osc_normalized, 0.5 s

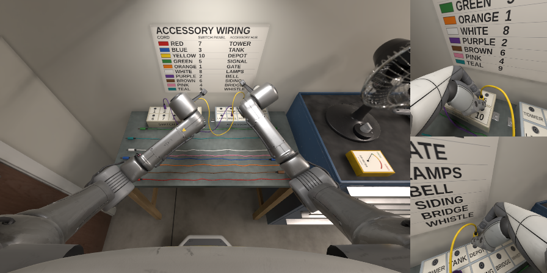R 768 -190 108, 31 39 -87, 78 -63 0, 0, tips 16 38 135, 18 61 137, 7 49 68, -11 47 60. L 719 55 107, 31 -39 -87, -78 -63 0, 0, tips 17 -39 134, 17 -61 136, 7 -49 68, -11 -47 60. Base. Head 0 54. Camera 129 0 703, 58 0 -81, 0 -100 0

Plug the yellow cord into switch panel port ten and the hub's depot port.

[0.005, -0.002, -0.062, 0.000, 0.000, 0.000, 1.00, 0.000, -0.059, 0.025, -0.016, 0.058, 0.019, 0.000, 0.000, 0.000, 0.000, 0.000, 0.000, -0.001, 0.003, -0.060, 0.000, 0.000, 0.000, 1.00, 0.000, 0.059, 0.026, -0.013, -0.061, 0.025, 0.000, 0.000, 0.002, 0.000, 0.000, 0.000, 0.000, 0.000, 0.000, 0.000, 0.000]
